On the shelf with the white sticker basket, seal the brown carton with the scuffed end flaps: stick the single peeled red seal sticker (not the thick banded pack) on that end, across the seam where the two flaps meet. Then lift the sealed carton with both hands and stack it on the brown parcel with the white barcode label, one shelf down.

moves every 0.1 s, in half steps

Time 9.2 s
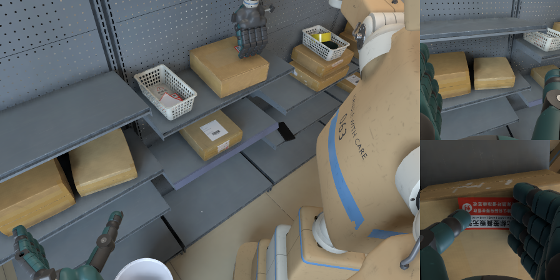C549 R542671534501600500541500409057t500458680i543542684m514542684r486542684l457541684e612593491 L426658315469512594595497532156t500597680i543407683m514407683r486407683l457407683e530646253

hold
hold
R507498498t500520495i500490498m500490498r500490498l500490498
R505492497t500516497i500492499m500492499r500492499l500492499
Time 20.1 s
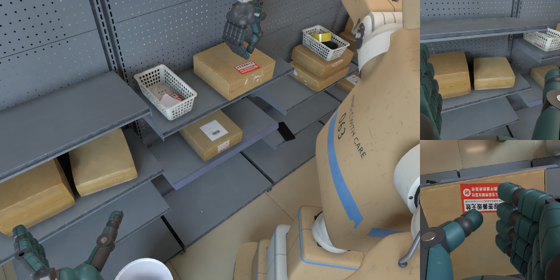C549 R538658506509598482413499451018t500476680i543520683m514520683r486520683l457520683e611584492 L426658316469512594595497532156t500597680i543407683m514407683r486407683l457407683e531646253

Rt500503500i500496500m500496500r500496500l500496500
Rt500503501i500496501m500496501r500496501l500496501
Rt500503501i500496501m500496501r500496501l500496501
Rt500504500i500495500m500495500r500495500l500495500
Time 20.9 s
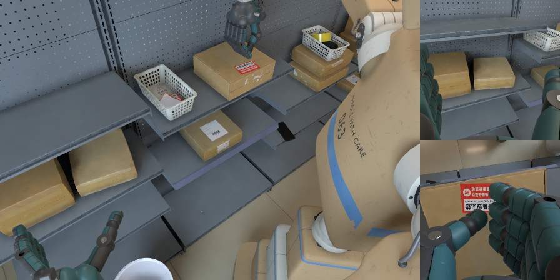C549 R538658506509598482413499451000t500484680i543509684m514509684r486509684l457509684e611584492 L426658315469512594595497532156t500597680i543407683m514407683r486407683l457407683e531646253

R511498482510492494500t500493500i500511500m500511500r500511500l500511500
R517504465518482486500t500487500i500513499m500513499r500513499l500513499
R519504457523476481500t500483500i500514499m500514499r500514499l500514499
R519504457521472483500t500481500i500515500m500515500r500515500l500515500
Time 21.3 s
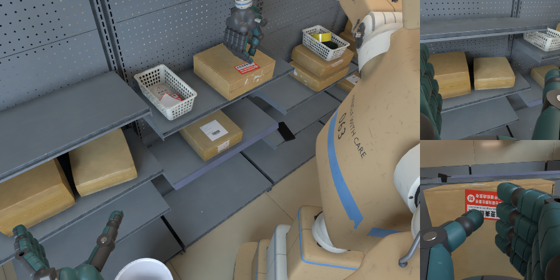C549 R540659501519598494419512442021t500475680i543522683m514522683r486522683l457522683e610588492 L426658315469512594595497532156t500597680i543407683m514407683r486407683l457407683e531646253

R520500462507448489500t500480500i500518500m500518500r500518500l500518500
R521498464489418495500t500479500i500519501m500519501r500519501l500519501
R521496464480402499500t500479500i500521500m500521500r500521500l500521500
R518498461476400498500t500482500i500518500m500518500r500518500l500518500
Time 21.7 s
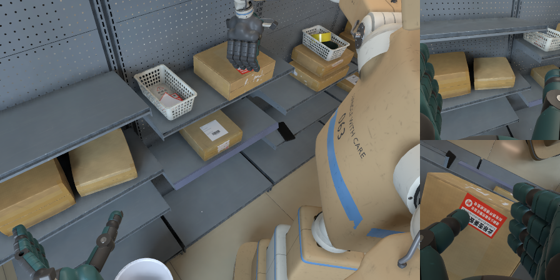C549 R543660494523597504462512408065t500453681i543544684m514544684r486544684l457544684e611587492 L426658316469512594595497532156t500597680i543407683m514407683r486407683l457407683e531646253

R514498460476398498500
R512498460476400498500
R512500460476400498500
R514504460478400499500
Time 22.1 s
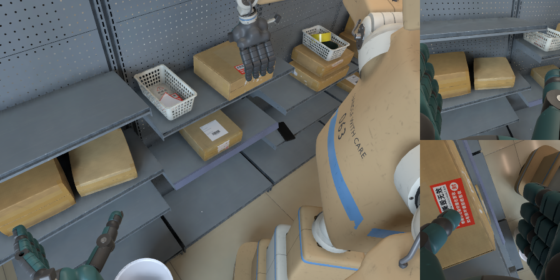C549 R545661485523597503537495407088t500442681i543556684m514556684r486556684l457556684e612585491 L426658315469512594595497532156t500597680i543407683m514407683r486407683l457407683e530646253

R516508461478400499500
R518508461476400498500
R517512463476402498500
R518516467478402499500
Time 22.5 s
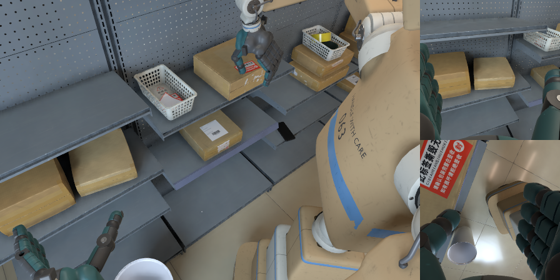C549 R547664477522598503590481461088t500441681i543556684m514556684r486556684l457556684e614586491 L426658315469512594595497532156t500597680i543407683m514407683r486407683l457407683e531646253

R520520476478400499500
R521524489476400498500
R519530499476400498500
R516536504478404499500
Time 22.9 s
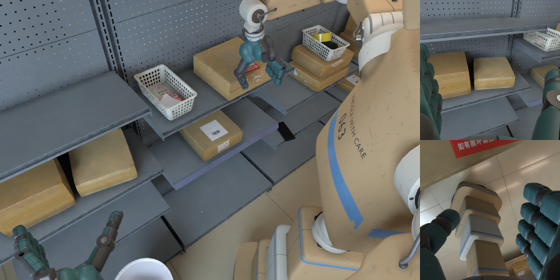C549 R551671474521598502590479538088t500441681i543556684m514556684r486556684l457556684e616590491 L426658315469512594595497532156t500597680i543407683m514407683r486407683l457407683e531646253

R513542507486440499500
R506544508496478501500
R499530512
R489510518
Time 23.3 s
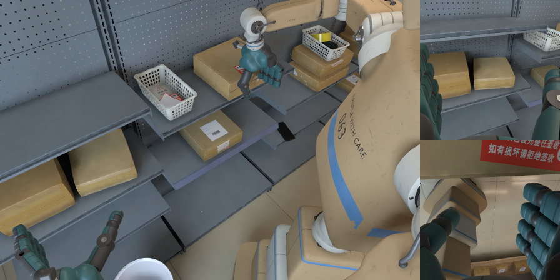C549 R551680477521598501576483562088t500441681i543556684m514556684r486556684l457556684e619603489 L426658316469512594595497532156t500597680i543407683m514407683r486407683l457407683e530646253

R484498523
R484496523
R484494525
R484492523
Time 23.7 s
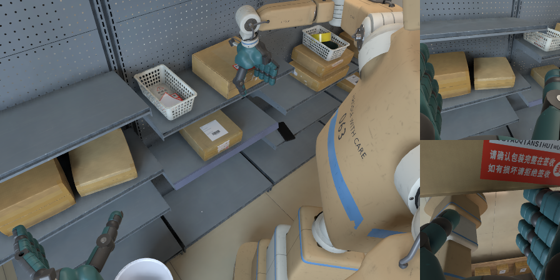C549 R547680482521598501577483562089t500441681i543556684m514556684r486556684l457556684e616608488 L426658315469512594595497532156t500597680i543407683m514407683r486407683l457407683e530646253

R493466513
R502438499i500501500
R505424505500504500500
R503428521500508502500
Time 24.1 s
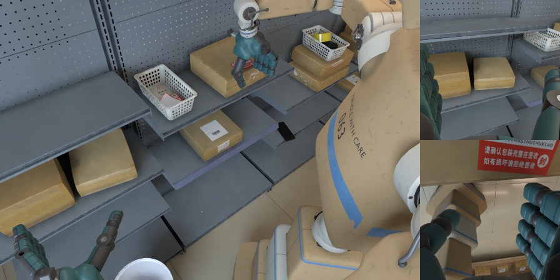C549 R545670484521598502577482561089t500441681i543556684m514556684r486556684l457556684e614595491 L426658316469512594595497532156t500597680i543407683m514407683r486407683l457407683e531646253

R498440551498514501500
R489448576495518503500
R484460582495516505500
R481472576496512507500
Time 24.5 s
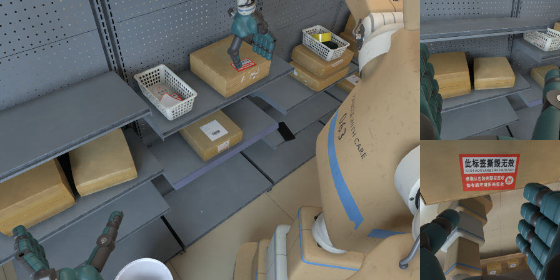C549 R542659499519598496584486552089t500441681i543556684m514556684r486556684l457556684e612582491 L426658315469512594595497532156t500597680i543407683m514407683r486407683l457407683e531646253

R479484567496506509500
R479490559498502510500
R487496534
R498498508501500502500
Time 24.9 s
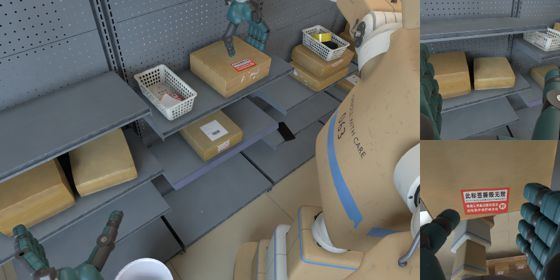C549 R537658511513599492586492550089t500441681i543556684m514556684r486556684l457556684e608589492 L426658316469512594595497532156t500597680i543407683m514407683r486407683l457407683e531646253

hold
hold
hold
hold
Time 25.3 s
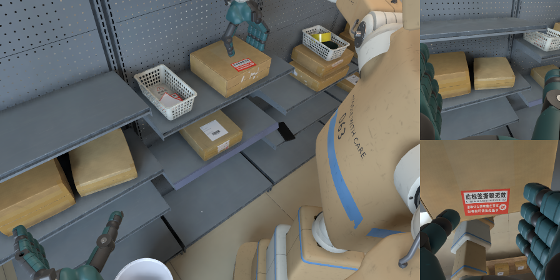C549 R537658512513599493586492550089t500441681i543556684m514556684r486556684l457556684e608589492 L426658315469512594595497532156t500597680i543407683m514407683r486407683l457407683e531646252

hold
R503496497
hold
hold
